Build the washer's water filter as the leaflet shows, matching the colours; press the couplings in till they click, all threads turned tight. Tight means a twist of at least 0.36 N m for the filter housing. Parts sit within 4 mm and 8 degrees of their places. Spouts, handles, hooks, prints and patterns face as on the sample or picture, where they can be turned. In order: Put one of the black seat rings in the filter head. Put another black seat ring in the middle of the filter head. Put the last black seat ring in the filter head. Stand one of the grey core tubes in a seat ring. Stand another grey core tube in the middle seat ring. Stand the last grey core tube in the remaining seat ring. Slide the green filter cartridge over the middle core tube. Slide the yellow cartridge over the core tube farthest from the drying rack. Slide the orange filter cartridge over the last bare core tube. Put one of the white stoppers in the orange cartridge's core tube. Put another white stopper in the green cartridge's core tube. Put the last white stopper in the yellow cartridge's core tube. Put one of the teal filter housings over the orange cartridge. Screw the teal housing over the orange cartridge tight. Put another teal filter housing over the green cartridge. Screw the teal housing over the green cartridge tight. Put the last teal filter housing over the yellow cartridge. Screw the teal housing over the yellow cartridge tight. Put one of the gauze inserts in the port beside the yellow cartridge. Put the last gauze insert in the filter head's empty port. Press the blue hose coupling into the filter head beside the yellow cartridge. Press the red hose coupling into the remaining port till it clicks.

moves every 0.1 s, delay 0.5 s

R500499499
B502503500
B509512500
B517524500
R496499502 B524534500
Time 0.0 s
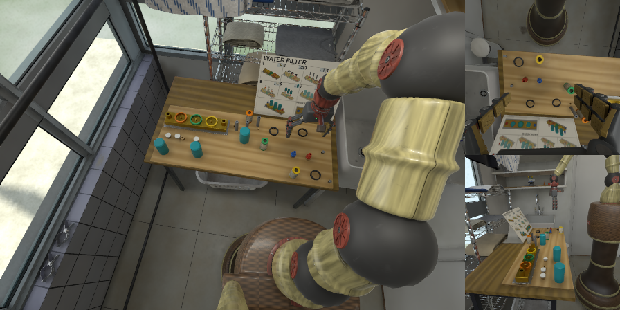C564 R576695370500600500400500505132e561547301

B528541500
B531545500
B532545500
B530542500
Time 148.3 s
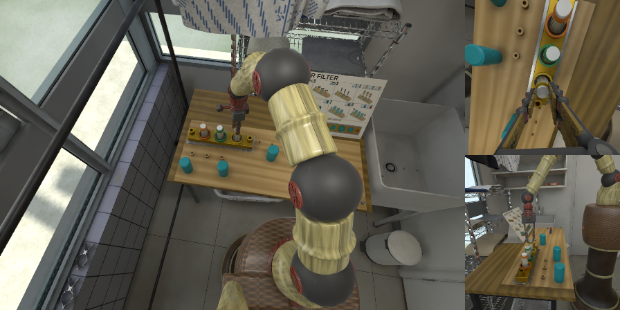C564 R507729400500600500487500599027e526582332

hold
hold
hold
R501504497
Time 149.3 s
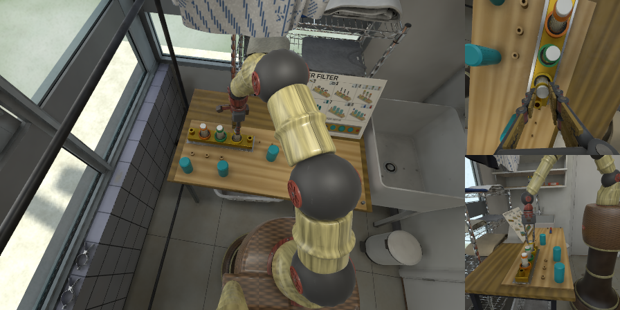C564 R507731400500600501487499599027e525583333

hold
hold
hold
R501493499
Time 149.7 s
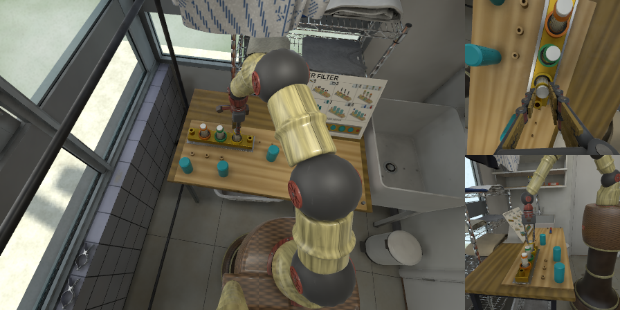C564 R507731399500600500487500599030e526583332

R501487498500500500529
R499481494500498500500
R497479487500496500500
R492481477500491500500
R489487467499486500500
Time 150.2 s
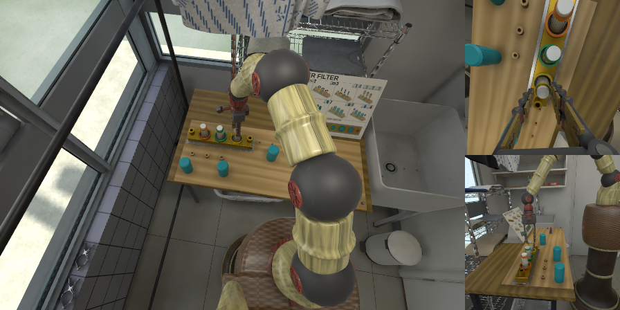C564 R507731399500600500487500599038e526583331

R487493463499483500500
R487497463500483500500
R487500463500483500500
R487502463499483500500
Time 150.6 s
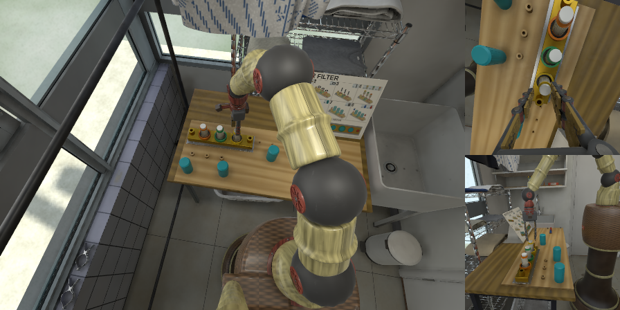C564 R506724396500600501484499599041e526577327

R487503463499483500500
R487505463499483501500
R488508464499483500500
R489511468500485500500
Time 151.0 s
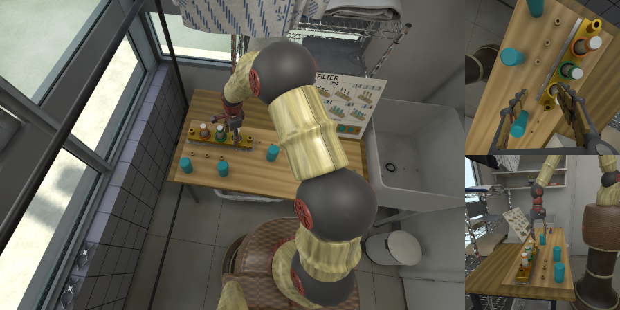C564 R500721382500600501462499592067e523570320

R492515475500490501500
R496515484499495501500
R499512492499498500500
R500508498
